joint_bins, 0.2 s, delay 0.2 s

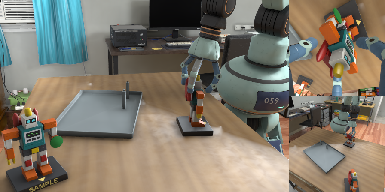R joints 54 19 119 0 27 -81, 233 -391 143, 1 -21 -98, 89 45 -9, 74, tips 0 -45 146, 39 22 147, -39 23 146. Torso joints 269. Base. Camera 1053 -667 423, -93 14 -35, 14 99 1

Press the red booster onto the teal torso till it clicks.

131 104 133 129 147 125 134 128 128 128 128 128 128 128 128 128 128 128 128 128
